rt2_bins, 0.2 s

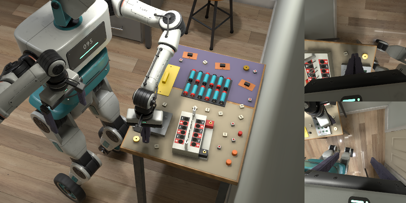R 260 -240 293, 0 0 -100, 0 -100 0, 128. L 430 -47 46, 0 0 -100, -87 -50 0, 3. Base. Camera 947 -689 1384, -36 48 -80, 81 58 -2

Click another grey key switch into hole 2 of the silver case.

0 128 128 128 128 128 128 0 115 142 145 128 128 117 255 128 128 128
